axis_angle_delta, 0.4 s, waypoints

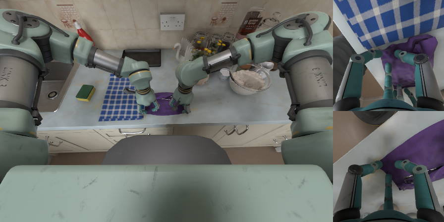R 429 -76 935, 0 1 -100, 87 49 0, 34, tips 0 -25 146, 22 12 146, -21 13 147. L 425 92 936, 0 -2 -100, 97 26 0, 32, tips 0 24 147, 21 -12 146, -21 -12 146. Base. Head 0 60. Camera 94 0 1485, 50 0 -87, 0 -100 0

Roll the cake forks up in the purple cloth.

right position: 0.1 0.0 -0.3; rotation: -0.04 -0.01 1.00 11.8; gripper: 3.3; thumb: 0.0 0.0 0.0; index: 0.0 0.0 0.0; middle: 0.0 0.0 0.0
left position: 0.0 0.0 -0.3; rotation: 0.99 0.12 0.00 0.5; gripper: 3.2; thumb: 0.0 0.0 0.0; index: 0.0 0.0 0.0; middle: 0.0 0.0 0.0
base: 0.0 0.0 0.0
